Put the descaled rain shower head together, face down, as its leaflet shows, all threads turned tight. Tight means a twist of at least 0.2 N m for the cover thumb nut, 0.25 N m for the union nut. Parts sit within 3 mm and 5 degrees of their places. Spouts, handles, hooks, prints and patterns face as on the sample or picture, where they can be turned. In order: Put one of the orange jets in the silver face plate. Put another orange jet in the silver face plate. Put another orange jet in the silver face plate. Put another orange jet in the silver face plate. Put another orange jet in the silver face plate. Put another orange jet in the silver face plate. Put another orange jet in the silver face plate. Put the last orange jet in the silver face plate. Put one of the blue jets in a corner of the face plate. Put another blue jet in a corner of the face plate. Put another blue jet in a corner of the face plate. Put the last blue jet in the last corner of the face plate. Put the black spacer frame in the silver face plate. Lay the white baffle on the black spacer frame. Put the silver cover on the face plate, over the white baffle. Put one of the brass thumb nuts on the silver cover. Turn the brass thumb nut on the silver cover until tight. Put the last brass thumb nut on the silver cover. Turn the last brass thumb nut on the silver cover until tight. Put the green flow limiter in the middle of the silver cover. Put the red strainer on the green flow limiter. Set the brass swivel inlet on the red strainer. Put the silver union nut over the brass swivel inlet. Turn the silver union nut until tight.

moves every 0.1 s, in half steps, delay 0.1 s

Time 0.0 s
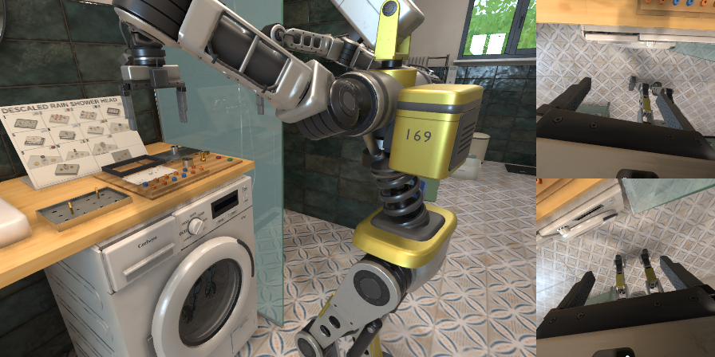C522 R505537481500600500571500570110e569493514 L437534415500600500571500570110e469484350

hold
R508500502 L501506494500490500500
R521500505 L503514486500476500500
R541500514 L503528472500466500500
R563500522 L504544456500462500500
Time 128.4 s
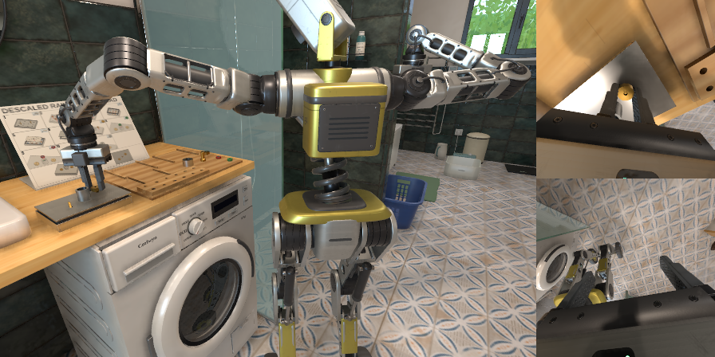C522 R622538506500600500600500507110e672516466 L372586441500600500599500490024e428502407

L500502500500610500500
L500502500500608500500
L500502500500608500500
L500502500500608500500
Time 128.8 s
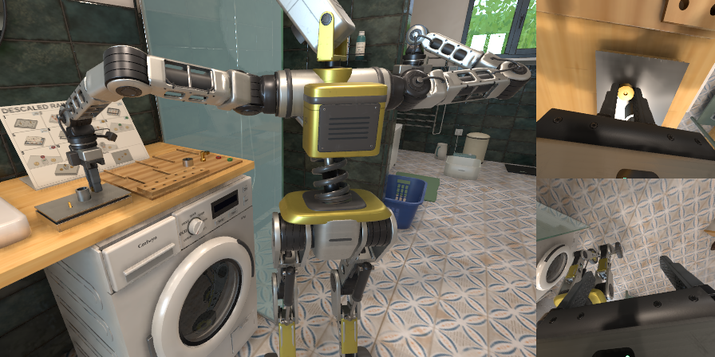C522 R622538506500600500600500507110e672516466 L372586441500600500562500422024e429506405

L500502500500608500500
L500502500500602500500
L500502500500564500500
L500502500500524500500
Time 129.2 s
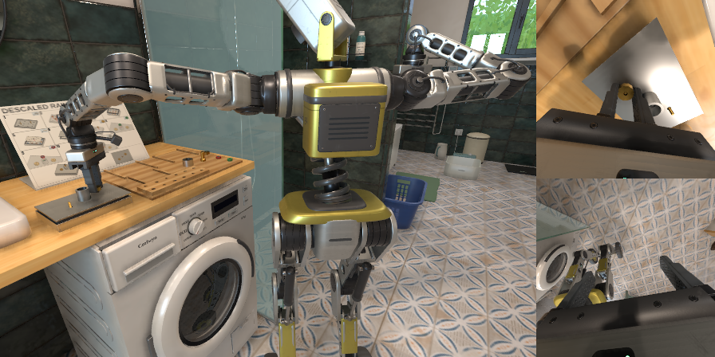C522 R622538505500600500600500507110e672516466 L372586441500600500500500400024e429508404

hold
hold
L500502500500498500511
L500502500500490500500
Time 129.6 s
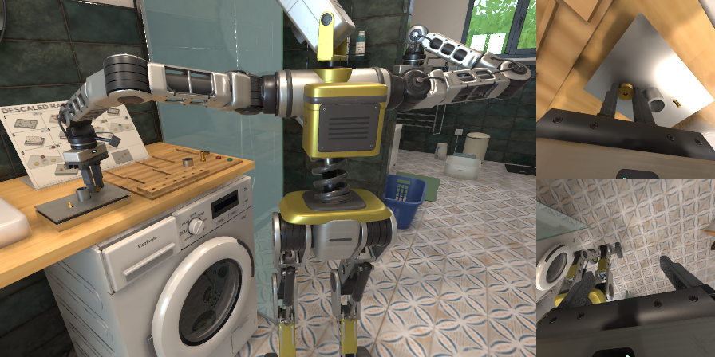C522 R622538506500600500600500507110e672516466 L372586441500600500489500401024e429508404

L500500500500454500500
L500500500500416500500
L500500500500396500500
L500500500500392500500
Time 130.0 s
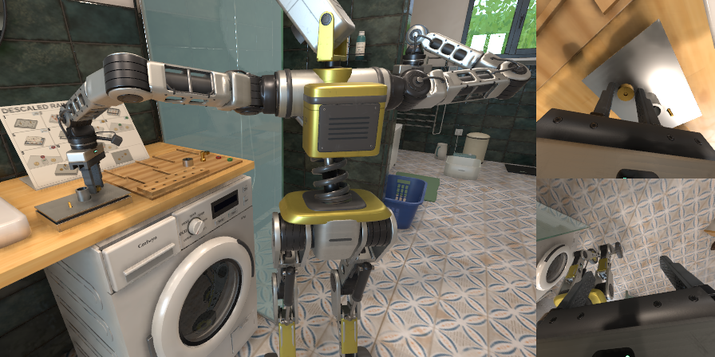C522 R622538506500600500600500507110e672516466 L372586441500600500520500402035e429507405

L500498500500390500500
L500498500500390500500
L500500500500390500500e497478513
L498500501500390500500
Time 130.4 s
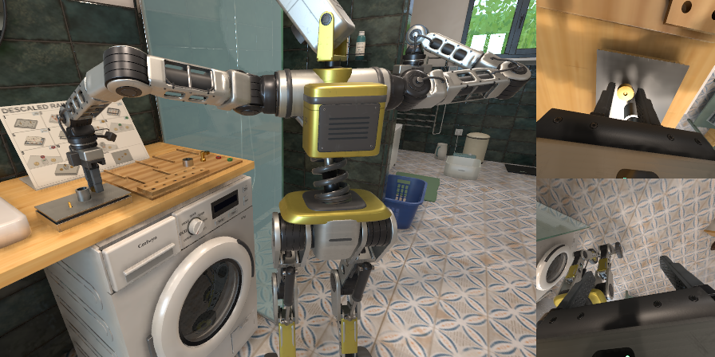C522 R622538506500600500600500507110e672516466 L372586441500600500585500447035e429504406

L500500500500390500500
L500500500500390500500
L500500500500390500500
L500500500500390500500
